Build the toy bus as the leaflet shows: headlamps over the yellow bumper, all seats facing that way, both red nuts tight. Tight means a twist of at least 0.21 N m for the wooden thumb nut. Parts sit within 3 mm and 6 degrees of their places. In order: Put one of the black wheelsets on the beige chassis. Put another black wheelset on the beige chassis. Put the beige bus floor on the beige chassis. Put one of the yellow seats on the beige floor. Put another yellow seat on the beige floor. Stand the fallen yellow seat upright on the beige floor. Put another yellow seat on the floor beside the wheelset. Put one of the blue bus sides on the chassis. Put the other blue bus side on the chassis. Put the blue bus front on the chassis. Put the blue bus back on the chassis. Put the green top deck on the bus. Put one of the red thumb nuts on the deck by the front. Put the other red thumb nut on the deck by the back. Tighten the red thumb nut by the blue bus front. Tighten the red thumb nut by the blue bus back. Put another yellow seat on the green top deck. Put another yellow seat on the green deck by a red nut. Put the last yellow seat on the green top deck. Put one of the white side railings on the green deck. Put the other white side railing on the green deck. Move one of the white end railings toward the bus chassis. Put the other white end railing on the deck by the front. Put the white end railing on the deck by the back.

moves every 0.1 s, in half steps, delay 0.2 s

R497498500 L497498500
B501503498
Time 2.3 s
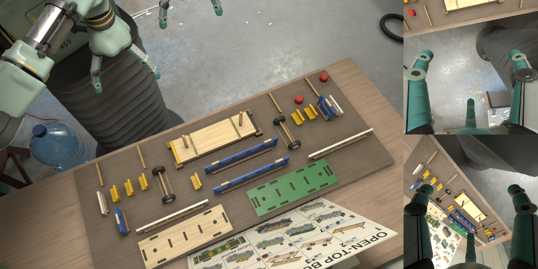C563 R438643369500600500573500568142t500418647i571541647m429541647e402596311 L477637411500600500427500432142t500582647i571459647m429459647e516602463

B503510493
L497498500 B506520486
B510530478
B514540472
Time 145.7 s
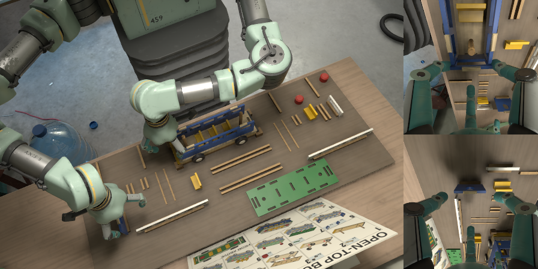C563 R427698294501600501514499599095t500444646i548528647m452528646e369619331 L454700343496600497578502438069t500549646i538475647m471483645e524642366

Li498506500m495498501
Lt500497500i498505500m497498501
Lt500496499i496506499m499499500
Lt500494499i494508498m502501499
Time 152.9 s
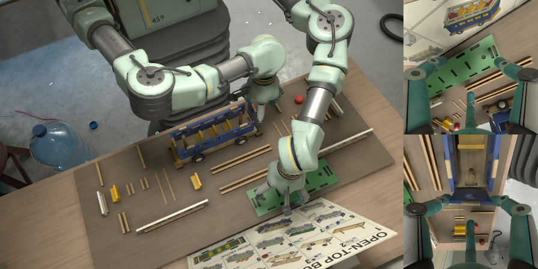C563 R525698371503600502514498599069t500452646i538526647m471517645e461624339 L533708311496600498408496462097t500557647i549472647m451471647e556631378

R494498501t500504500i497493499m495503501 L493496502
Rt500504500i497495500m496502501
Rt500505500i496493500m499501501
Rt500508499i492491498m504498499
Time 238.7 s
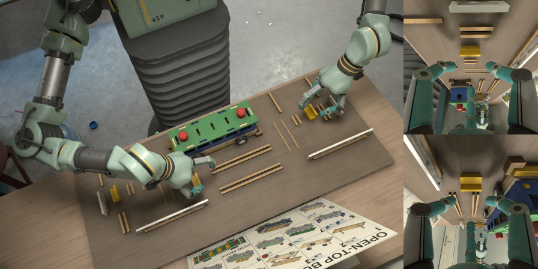C563 R479706322548585519507474596064t500460646i534520646m465520646e383660332 L564704374460590484574521436064t500540646i534480646m465480646e599637453

R497532500
R497518500
hold
hold
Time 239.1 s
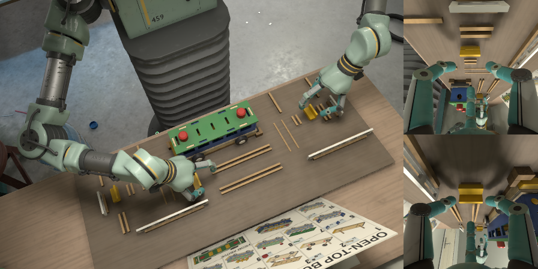C563 R479713322548585520507474596064t500460646i534520646m465520646e383663333 L564704374460590484574521436064t500540646i534480646m465480646e599637453

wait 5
R497498500
hold
hold
Rt500508500i493496500m507496500
Rt500501500i498499500m502499500
Rt500505499i493496499m507496499
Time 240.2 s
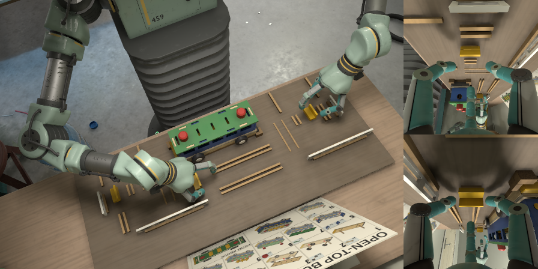C563 R479714322548585519507474596064t500460646i534520646m465520646e383664333 L564704374460590484574521436064t500540646i534480646m465480646e599637453

Rt500504500i496498500m504498500
Rt500504500
Rt500498501i501501501m503498501
Rt500501500i499498500m501499500
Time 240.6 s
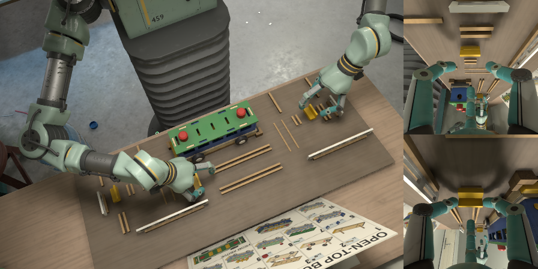C563 R479714322548585519507474596051t500466646i529517646m471517646e383664333 L564704374460590484574521436064t500540646i534480646m465480646e599637453

Rt500506499i493495498m506497498
Rt500511497i487492496m511494496
Rt500512496i486491494m512493495
R496492502t500512497i487489495m510494497
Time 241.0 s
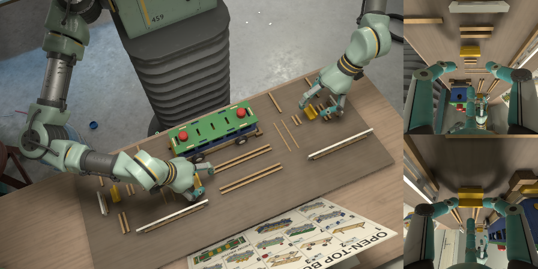C563 R479714322548585519507474596048t500467647i528517647m474515646e383664333 L564704374460590484574521436064t500540646i534480646m465480646e599637453

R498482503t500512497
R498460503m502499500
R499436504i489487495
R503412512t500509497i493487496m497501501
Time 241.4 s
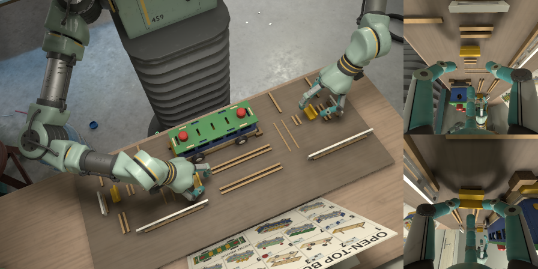C563 R478713322548585520507474596035t500469646i524518646m486508642e383663333 L564704374460590484574521436064t500540646i534480646m465480646e599637453

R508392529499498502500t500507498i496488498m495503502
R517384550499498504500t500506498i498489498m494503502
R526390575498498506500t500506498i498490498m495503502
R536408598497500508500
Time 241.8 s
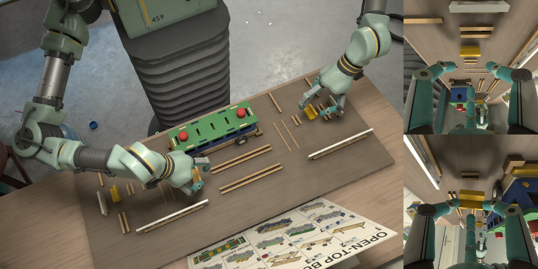C563 R479702323548585519507474596036t500469647i524518646m485509643e383658331 L564704374460590484574521436064t500540646i534480646m465480646e599637453

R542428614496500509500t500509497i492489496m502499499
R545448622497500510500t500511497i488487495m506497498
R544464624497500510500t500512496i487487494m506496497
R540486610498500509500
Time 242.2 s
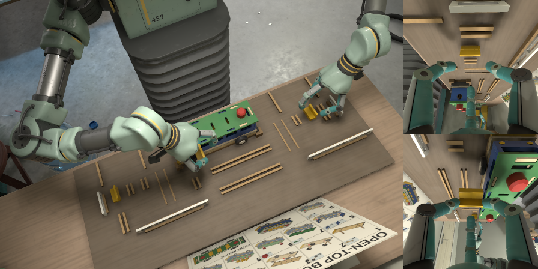C563 R485686338544588518508477597040t500469646i527517647m481511644e392650326 L564704375460590484574521436064t500540646i534480646m465480646e599637453

R532510590498500506500t500511497i489487495m501499500
R520524563t500510497i491487496m499501501
R509530537t500509497i492487496m498502501
R502524517i493488496m498502501
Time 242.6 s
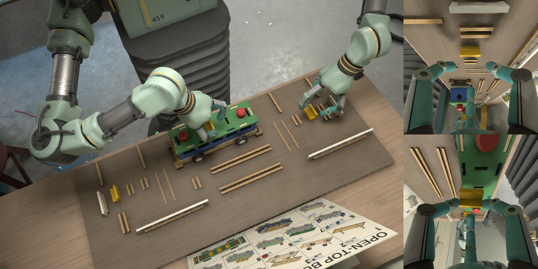C563 R491683354540590516509478597036t500469646i525517646m486508642e402649325 L564704375460590484574521436064t500540646i534480646m465480646e599637453

R498514506t500508498i494489497m497502501
hold
Ri493488496m499500500
hold
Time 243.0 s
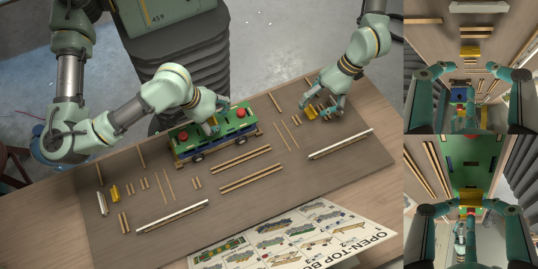C563 R493688358540590516509478597038t500468647i526517647m484510643e405652325 L564704374460590484574521436064t500540646i534480646m465480646e599637453

Rt500509497
hold
R499500502498498503500m501500500
R499502502495496506500t500510497i492488496
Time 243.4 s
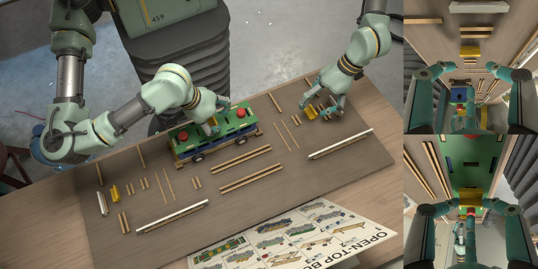C563 R493688358540590516509478597039t500468647i526516647m483510643e405652325 L564704375460590484574521436064t500540646i534480646m465480646e599637453

R500504503491494508500i491488496m502499500
R502506504491496508500
R501506506492496507500
R499506504i492488496m499500500
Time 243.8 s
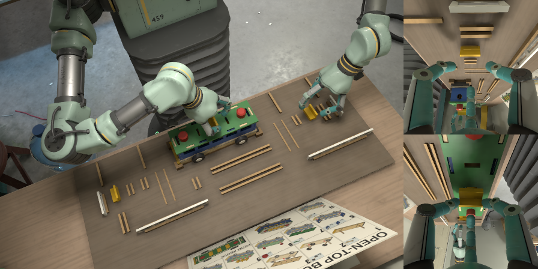C563 R493689358537592515507481598038t500468647i526516647m484509643e407651325 L564704374460590484574521436064t500540646i534480646m465480646e599637453

R496506502t500509497i493489496m498501500
R496506502t500508498i494490497m497502501
R497508500
R497510500t500509497i493489496m499500500
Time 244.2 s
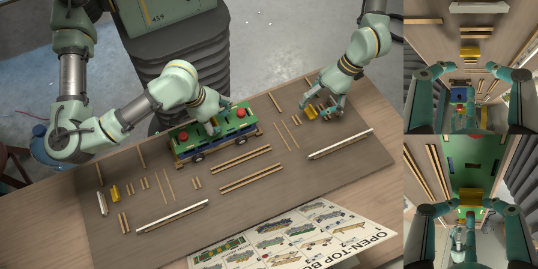C563 R493690358534593513507484598038t500468647i526517647m484509643e409650325 L564704375460590484574521436064t500540646i534480646m465480646e599637453

R497510500i492488496m501499499
hold
Rt500510497i492487496m502499499
Rt500511497i490486495m503498499
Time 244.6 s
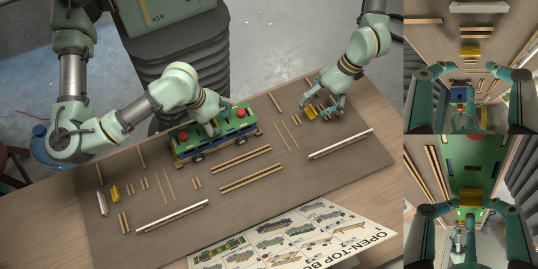C563 R493692358534593513507484598039t500469646i526517646m483510643e409651325 L564704375460590484574521436064t500540646i534480646m465480646e599637453

Ri489485495m504498499
Rm503499499
Ri491486495m501500500
Rt500505498i495493498m499500500 L499504502
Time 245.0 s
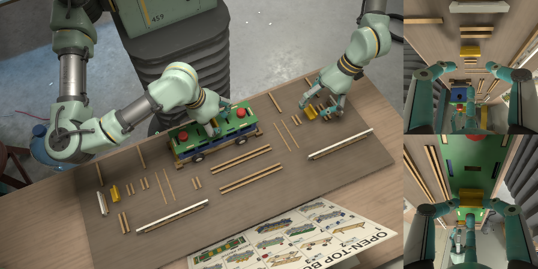C563 R493692358534593513507484598036t500469646i526517646m486508642e409651325 L564704375460590484574521436064t500540646i534480646m465480646e599637452

Rt500501500i500500501 L498518503500498500500
Rt500498500i501501500m498501500 L498534503
Rt500497500i503501500m497502501 L498546503
Rt500496500i503501500m496503501 L497544500
Rt500493500i507502500m488507502 L496536502
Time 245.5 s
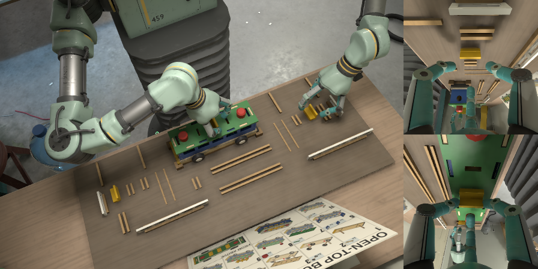C563 R493692358534593513507484598039t500467647i527519647m485508642e409651325 L564708375460590484575522437064t500540646i534480646m465480646e598638452

Rt500496500i506501500m486508503 L497524500500500500500
Ri504500500m488507503
Rm492505502
hold
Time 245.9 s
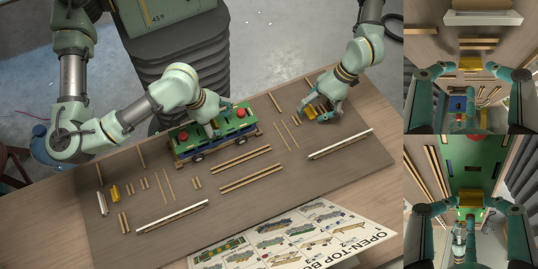C563 R493692358534593513507484598054t500461647i532520647m476514644e409651325 L564713375460590484575522437064t500540646i534480646m465480646e598640452

Rm497502501
hold
hold
R499480502t500499500i501500500m498501500 Lt500492500i493504500m507504500
R493462500 Lt500499500i498501500m502501500
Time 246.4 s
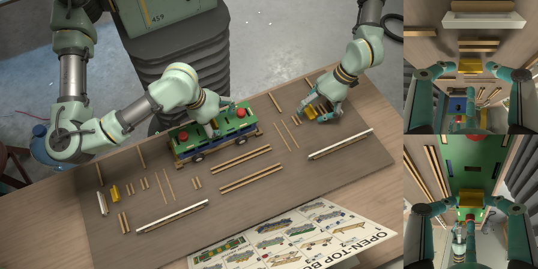C563 R493692358534593513507484598061t500461647i533520647m467519647e409651325 L564714375460590484575522437064t500540646i534480646m465480646e598641451

R469446484502500497500 Lt500495500i493504499m507504499
R437442467504500495500t500499500 Lt500496500i496503500m504502500
R404462448505502494500 Lt500496500
R381486435504502491500 Lt500499501i500500501m503502501
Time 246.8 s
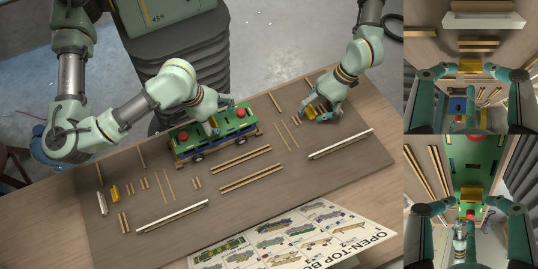C563 R491687357535593513507484598063t500461647i534520647m466520647e409649324 L565714375460590484575522437053t500536646i529483646m470483646e598641451

R371510428506502489500 Lt500497499i496503499m503502499
R367524427506502489500 Lt500493498i491506497m508505497
R370528427506500489500 Lt500489497i486509495m512507495
R370530427504500491500 Lt500490497
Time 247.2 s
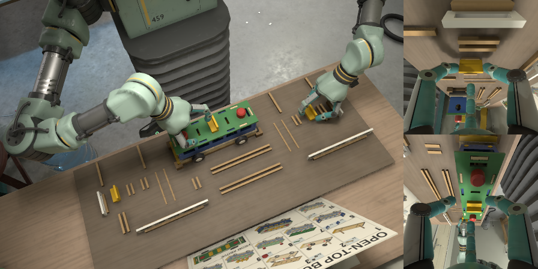C563 R474685347539591515507480598064t500460647i534520647m465520647e387647327 L564714375460590484575522437047t500533646i528483647m474486646e598640451

R370530427504500491500 Lt500488497i487511495m508504497
R368532425504502491500 Li489512495m504502499
R368532425506502489500
R368532425506502489500 L496496502i490513495
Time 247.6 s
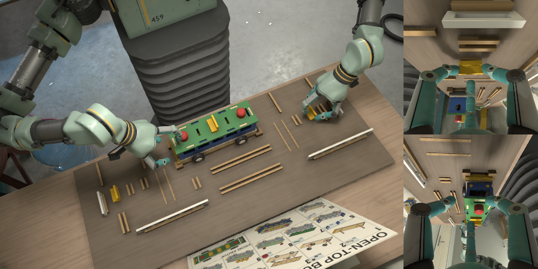C563 R454690336544588518506477597064t500460647i534520647m465520647e362648337 L564714375460590484575522437036t500531646i524482646m486492642e598640451

R370534427506502489500 L496488502t500490497i491513496m499499501
R371536428504502491500 L496474502t500491497i492512496m498499501
R381538435504502491500 L492450501i493512496m497498501
R395538443503502492500 L482426497499500502500t500492498i494512497e504470498
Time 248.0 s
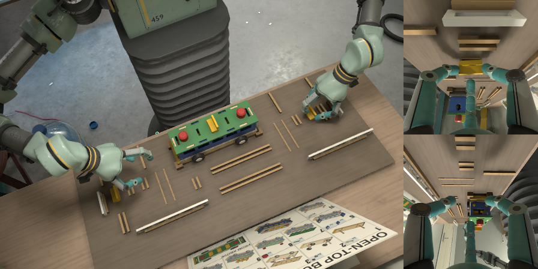C563 R432696322550584521505473596064t500460647i534520647m465520647e344645350 L564713375460590484575522437035t500531646i524482646m486492642e598640452

R423534459502500494500 L454412491m498499501
R449530474 L424408485499500504500i493512496
R472520487 L394416480498500506500t500491497
L377426477497500508500
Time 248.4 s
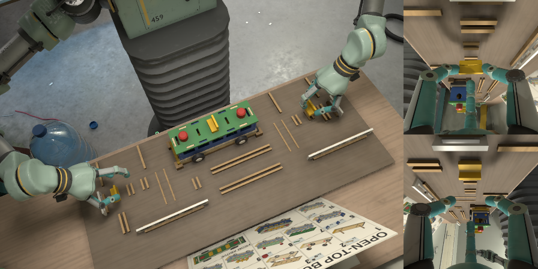C563 R419701315553582522505471596064t500460647i534520647m465520647e340644354 L560703374459590483575522437038t500532647i525483646m484491643e599637452

L368434475497500508500
L365438473497500508500i493512496
L365440473497500508500
L365442473498500509500i492512496m501501499
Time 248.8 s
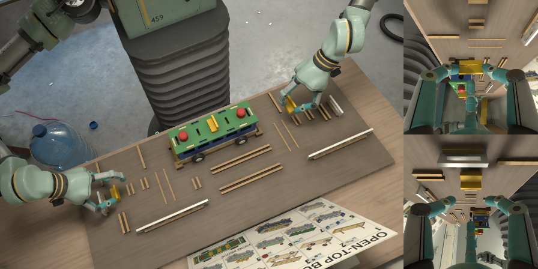C563 R416703314553582522504471596064t500460647i534520647m465520647e340645354 L542692370457588482574523437038t500532647i525483646m484491643e598635445

L364444475498500509500e471492393
L362450473498502509500e468494390
L365466473497500508500e458498386
Re504498495 L372486476497500508500
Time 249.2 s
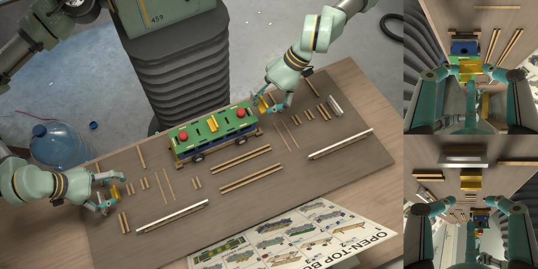C563 R416703314553582522504471596064t500460647i534520647m465520647e340645354 L520683365453586481573526437037t500532647i525483646m484491643e596634431

L400516482t500490497i492513496m501500500
L432536491496500505500
L464544498
L486540502
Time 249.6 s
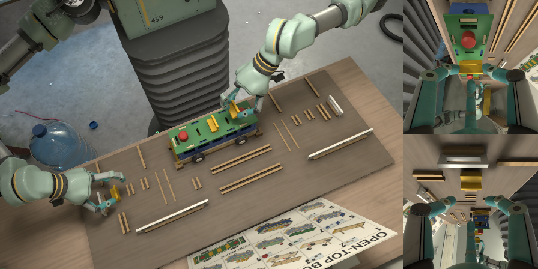C563 R416703313553582522504471596064t500460647i534520647m465520647e340644354 L501681361451585480572527436037t500532647i525483646m485491642e589634414

L496524502
hold
L500502503500500500500
Li493512496m499500500
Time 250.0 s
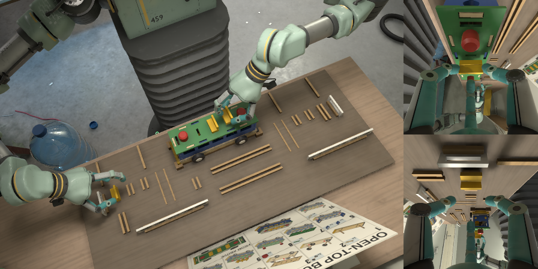C563 R416703314553582522504471596064t500460647i534520647m465520647e340644354 L498687360449584479572527436037t500532647i526484646m485491642e587639411

L500498503
Lt500491497
Lt500490497i493513496
Li492513496
R505498504 L502498504m501500500
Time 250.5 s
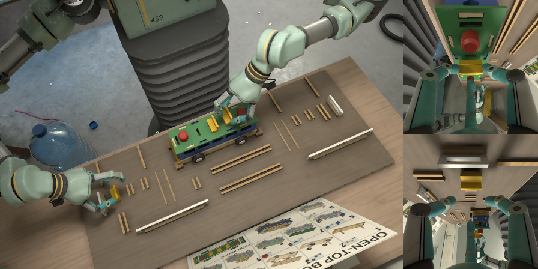C563 R416703314553582522504471596064t500460647i534520647m465520647e340644354 L498688360450584480572528436037t500532647i526484646m485491642e587640411

L505498504i491513495
R505496504
hold
R502496504
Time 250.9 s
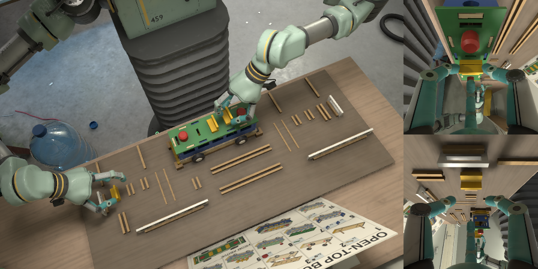C563 R417703314553582522504471596064t500460647i534520647m465520647e340644354 L498688360450584480572528436037t500532647i526484646m485491642e587640411

L502498504
Li492512496m499500500
hold
L500500503
L501506506
L501510506497500500500
L501512506
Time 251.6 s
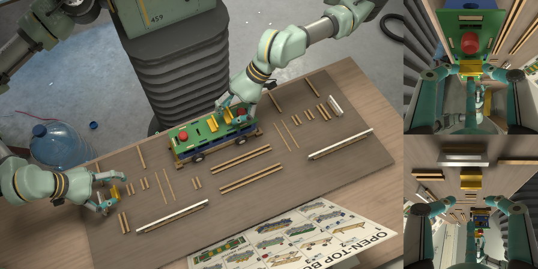C563 R417703314553582522504471596064t500460647i534520647m465520647e340644354 L499688361450584480572528436037t500532647i526484646m485491642e587640412

L501510506
L500508503
L500508503
L500510503
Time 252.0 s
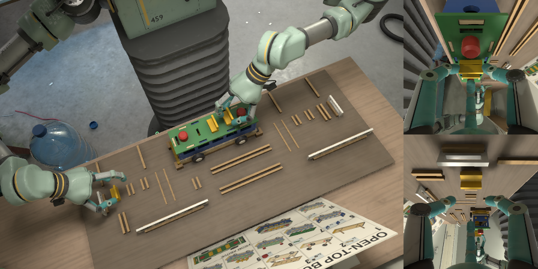C563 R417703314553582522504471596064t500460647i534520647m465520647e340644354 L499690361449584479572527436038t500532647i526484646m484491642e587641412

L500510503
hold
hold
hold
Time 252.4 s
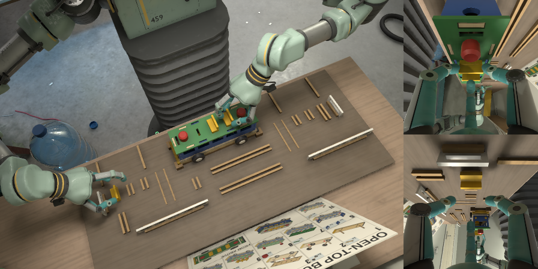C563 R417703314553582522504471596064t500460647i534520647m465520647e340644354 L499692361449584479572527436038t500532647i526484646m484491642e587642412

R502512504 Lt500494499i495507498
R502528504 Lt500499500i500501500
R502544504 Lt500501500i501500500m499499500
R500548503 Lt500503500i503499500m497498500
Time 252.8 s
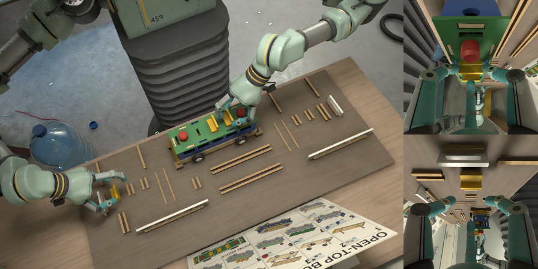C563 R417704314553582522504471596064t500460647i534520647m465520647e340644354 L499692361449584479572527436038t500532647i526483647m484491642e587642412

R500542503 Lt500504500i504499500m496498501
R500532503 Lt500507500i506497500m489494502
Lt500507500i507497500m485492503
R500508503 Lt500504500m486492503
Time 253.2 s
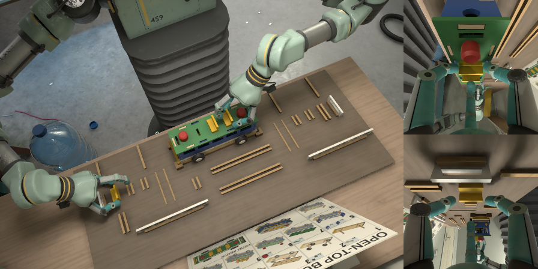C563 R417711314553582522504471596064t500460647i534520647m465520647e341647354 L499692361449584479572527436045t500536647i529482647m482490643e587642412

Lm490494502
hold
hold
hold
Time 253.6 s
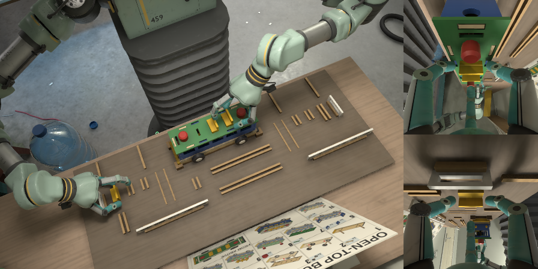C563 R417713314553582522504471596064t500460647i534520647m465520647e341648354 L499692361449584479572527436064t500541647i535479647m467481646e587643412

Rt500508500i492496500m507496500 L500480503t500499500i500501500
Rt500502499i497498499m503498499 L505462504
Rt500506499i492496498m508495498 L522446497501512496500
Rt500504500i495497500m504497500 L546444492503524490500
Rt500503501i497498501m503498501 L565458487505536486500
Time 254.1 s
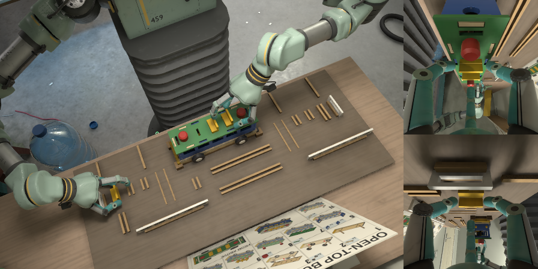C563 R417713314553582522504471596055t500464646i530517646m469518646e341648354 L499689361449584479572527436065t500541647i536480647m465480646e588640412

Rt500498501i502501501m502499501 L578478484504544485500
Rt500502499i497497498m502499499 L583500483504548485500
Rt500507498i491494496m508496497 L586512482502550484500
Rt500512496i486491494m512493495 L586518482502550481500
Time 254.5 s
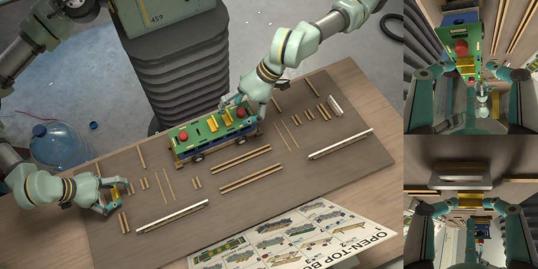C563 R417713314553582522504471596049t500466647i528517647m473515647e341648354 L507683359452587488563524426065t500540647i535480647m465480646e588633413

Ri488492496 L586522482500550480500
Rt500512497i489490496m507496498 L586522482499550482500
R502494504i490489496 L586524482497550480500
R502486504i490488496 L585524484496550482500
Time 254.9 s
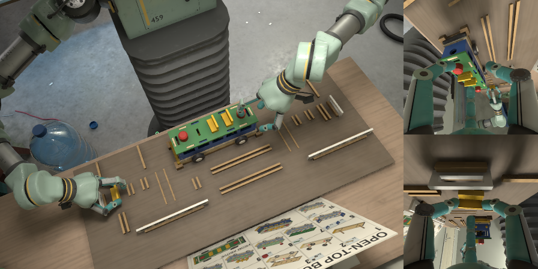C563 R417713314553582522504471596038t500468646i524517645m483510642e341648354 L521686356459591501543520412065t500540647i535480647m465480646e588629412

R504474505 L585524484494548481500
R510452507 L586524485493548482500
R521436516 L586524485493550482500
R549426532t500510497i492487496m499501500 L586524485490550483500
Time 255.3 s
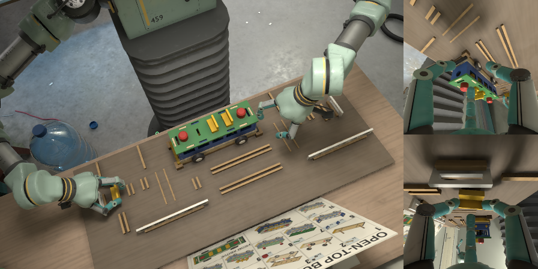C563 R417712314553582522504471596035t500468646i523518646m486508642e341647354 L536691353470595510517515403065t500540647i535480647m465480646e586625409

R577426548499500502500t500509497i493487496 L585524484490550483500
R599430562499500504500i494487496m498501501 L586524485489550484500
R609436568 L586524485489550484500
R614440571498500506500t500510497i492486496m500499500 L586524485488550486500
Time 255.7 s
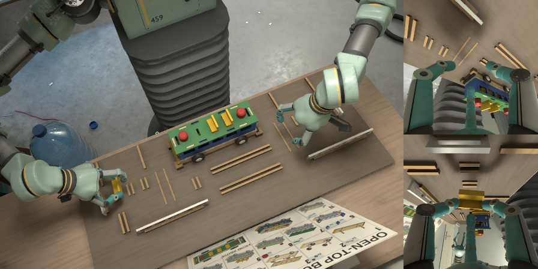C563 R423702317553582522505472596036t500468646i523518646m486508642e341645353 L548695350481597512495511401065t500540647i535480647m465480646e586623408

R613444573 L586524485487548488500
R613444573498500503500t500511496i491486495m502499499 L586524485484548488500
R613444573498500503500 L585524487484548488500
R613444573499500504500t500511497 L580522488486546489500
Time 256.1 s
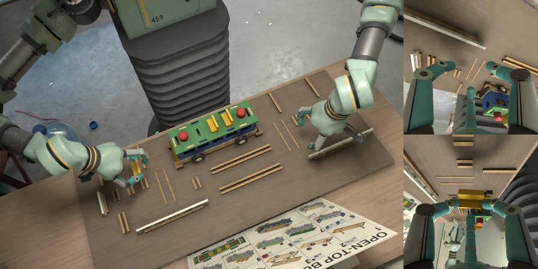C563 R440693328551584521505473596037t500468646i525517646m485508642e347646347 L561699348491599510469506405065t500540647i535480647m465480646e586622408

R614444571499500504500 L571520489487540490500
R616448572499500504500e623496430 L554514491490532493500
R616454572496500505500 L539510495491522496500
R611470572i492486495m499501500
